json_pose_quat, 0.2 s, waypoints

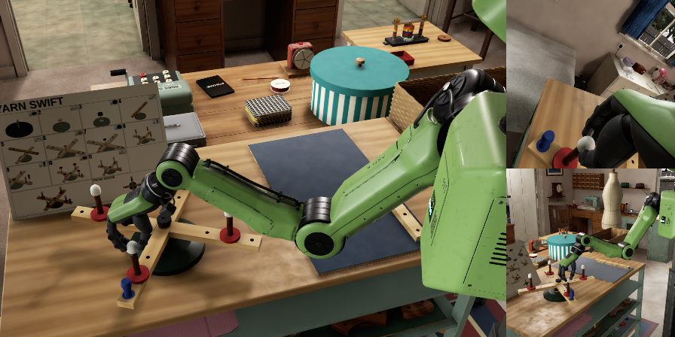R 653 -119 170, 1 0 -100, 99 10 1, 16, tips 16 31 124, 24 63 125, 6 61 125, -10 43 56. Base. Camera 260 586 947, 16 -78 -60, -98 -21 1
{"arm": {"position": [0.653, -0.119, 0.170], "rotation": [0.002, 0.670, 0.742, 0.002], "gripper": 0.016, "thumb": [0.016, 0.031, 0.124], "index": [0.024, 0.063, 0.125], "middle": [0.006, 0.061, 0.125], "ring": [-0.010, 0.043, 0.056]}, "base": [0.000, 0.000, 0.000]}

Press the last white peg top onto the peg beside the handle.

{"arm": {"position": [0.653, -0.119, 0.162], "rotation": [0.000, 0.669, 0.743, 0.004], "gripper": 0.001, "thumb": [0.016, 0.040, 0.121], "index": [0.023, 0.059, 0.124], "middle": [0.006, 0.056, 0.123]}}
